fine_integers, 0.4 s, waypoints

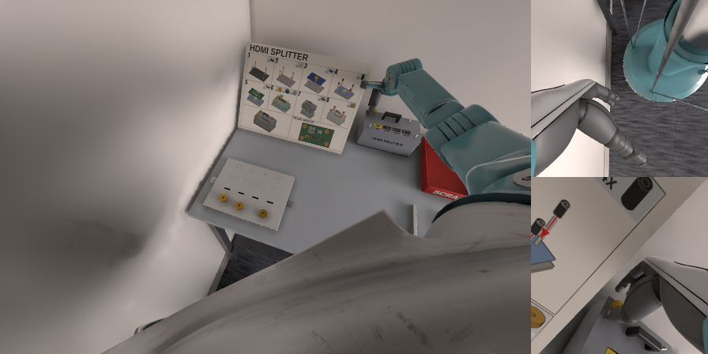R 510 -660 953, 2 0 -100, 70 -71 2, 23, tips 14 19 125, 15 70 126, 6 44 73. L -23 257 644, -71 0 -70, -70 3 71, 96, tips 15 12 123, 21 -106 124, 4 -106 125. Base. Head -26 57. Camera 94 -29 1480, 49 -23 -84, -43 -90 0
51035,-65970,95271,28966,11899,316,2261,1411,1900,12503,1510,6966,12575,619,4357,7341,-2254,25672,64403,17280,-17758,-7185,9600,1513,1197,12310,2121,-10568,12423,408,-10622,12529,0,0,0,-4453,10012

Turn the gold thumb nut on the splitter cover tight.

48913,-64590,95303,28953,11904,329,1560,1559,2518,12446,1495,6923,12568,618,4377,7417,-2237,25651,64412,17279,-17755,-7190,9600,1512,1196,12310,2121,-10564,12425,408,-10618,12530,20,-10,3,-4427,10012
